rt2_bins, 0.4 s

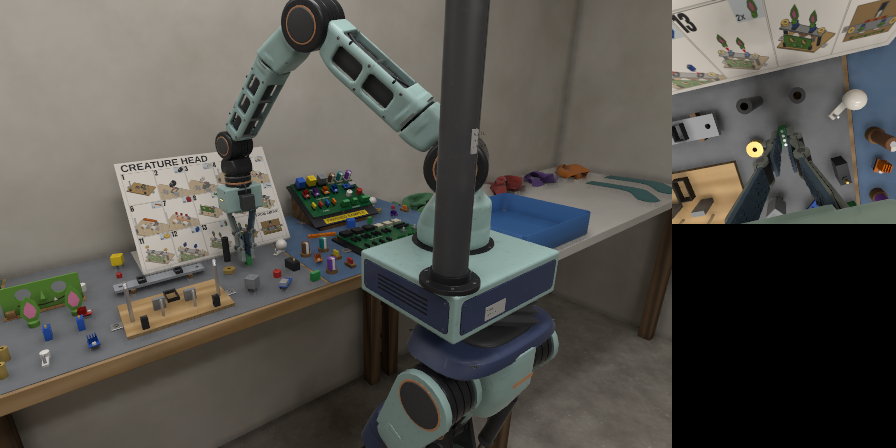R 503 231 37, 0 0 -100, 5 -100 0, 10. Base. Camera -444 580 448, 79 -53 -33, -56 -82 -3

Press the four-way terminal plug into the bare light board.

0 115 72 187 128 128 81 255 128 128 128
